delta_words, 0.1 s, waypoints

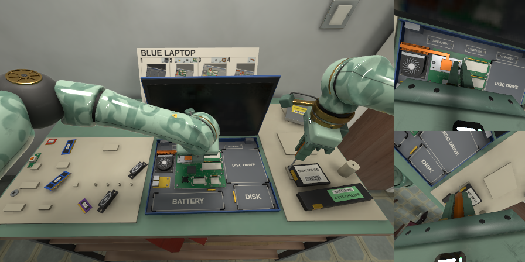R 272 369 265, 0 100 0, 34 0 94, 17. L 1 466 332, -1 91 41, 100 0 2, 7. Base. Head -1 47. Camera 507, 0 73 68, 100 0 0

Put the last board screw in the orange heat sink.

R left 1 tipaway 0 close 2 L left 1 down 7 tipaway 0 close 1 B500500500 E495503
